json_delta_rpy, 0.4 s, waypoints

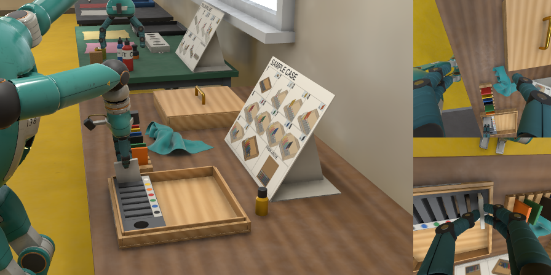R 427 -224 91, 4 19 -98, -23 96 18, 3, tips 0 -11 145, 12 9 146, -12 9 146. L 364 298 277, 1 0 -100, 100 0 1, 110, tips 0 64 146, 12 -63 146, -12 -63 146. Base. Camera 610 -1466 638, 1 93 -36, 100 -1 0

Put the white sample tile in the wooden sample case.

{"right": {"position": {"x": 5.8, "y": 7.4, "z": -17.6}, "rotation": {"roll": -1.2, "pitch": 4.5, "yaw": -0.1}, "grip": 0.00, "thumb": {"thumb_x": 0.0, "thumb_y": 1.5, "thumb_z": -0.5}, "index": {"index_x": 0.0, "index_y": -1.0, "index_z": -0.5}, "middle": {"middle_x": 0.0, "middle_y": -0.9, "middle_z": -0.4}}, "left": {"position": {"x": 0.6, "y": 0.2, "z": -0.4}, "thumb": {"thumb_x": 0.0, "thumb_y": 0.1, "thumb_z": -0.1}, "index": {"index_x": 0.0, "index_y": -0.4, "index_z": -0.1}, "middle": {"middle_x": 0.0, "middle_y": -0.4, "middle_z": -0.1}}}
